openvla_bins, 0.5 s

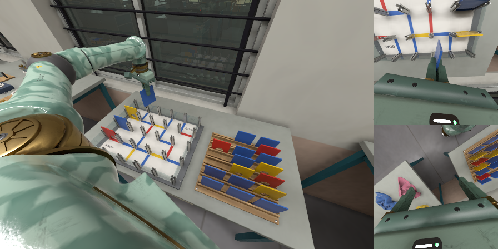R 529 158 33, 0 67 74, -76 -48 44, 110. L -209 -169 677, -1 68 73, -79 -45 41, 3. Base. Head 41 48. Camera 592, 0 -67 -74

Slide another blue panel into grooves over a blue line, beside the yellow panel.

128 128 128 128 128 128 255 80 111 144 127 92 92 0 128 128 128 128 128
